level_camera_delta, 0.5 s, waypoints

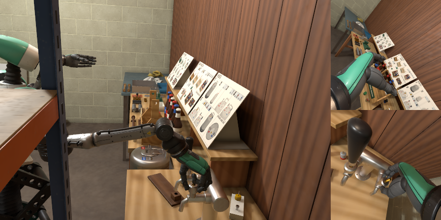R 117 479 706, -1 100 0, 100 1 0, 24, tips 14 27 124, 24 66 125, 6 65 125, -10 41 64, -21 39 58. L -406 216 1482, 99 8 -8, -8 -2 -100, 96, tips 15 12 123, 21 -106 124, 4 -106 125, -13 -107 122, -28 -104 102. Base. Camera 1494, 2 31 95, 100 -6 0

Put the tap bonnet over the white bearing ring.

R502499503500625499484t503515496i499492498m500492497r500500494l501501495 L501500501 B500500500
